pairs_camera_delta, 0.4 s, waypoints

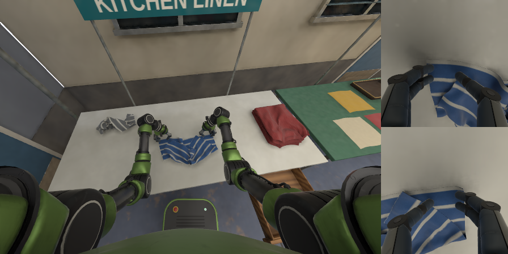R 126 59 946, 4 56 83, 98 -16 7, 40, tips 0 -29 145, 12 28 147, -12 28 147. L -198 88 927, -4 58 82, 99 -10 13, 40, tips 0 29 146, 12 -28 146, -12 -28 146. Base. Head 0 55. Camera 1620, 0 -57 -82

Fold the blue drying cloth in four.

R: position x=+0 y=+9 z=+12 rotation rx=-0.1 ry=+0.3 rz=+0.4 grip=-1 thumb thumb_x=+0 thumb_y=+0 thumb_z=+0 index index_x=+0 index_y=+0 index_z=+0 middle middle_x=+0 middle_y=+0 middle_z=+0 | L: position x=+1 y=+8 z=+13 rotation rx=-0.2 ry=+0.1 rz=-0.3 grip=+1 thumb thumb_x=+0 thumb_y=+0 thumb_z=+0 index index_x=+0 index_y=+0 index_z=+0 middle middle_x=+0 middle_y=+0 middle_z=+0 | base forward=+0 left=+0 turn_left=+0.0 | head pan=+0.0 tilt=-0.2
